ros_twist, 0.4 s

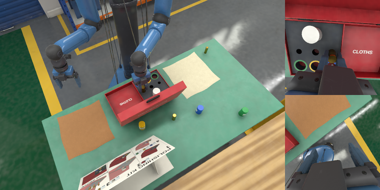R 355 -390 942, 19 -3 -98, -15 -99 0, 94. L 428 9 881, 17 4 -98, 18 -98 -1, 25. Base. Camera 998 -77 1843, -48 7 -88, 20 98 -4

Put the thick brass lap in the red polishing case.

right_twist: {linear: {x: 0.000, y: 0.000, z: 0.000}, angular: {x: 0.00, y: 0.00, z: 0.00}}
right_gripper: {position: 0.094}
left_twist: {linear: {x: 0.001, y: 0.000, z: -0.023}, angular: {x: 0.00, y: 0.00, z: 0.00}}
left_gripper: {position: 0.014}
cmd_vel: {linear: {x: 0.000, y: 0.000}, angular: {z: 0.000}}
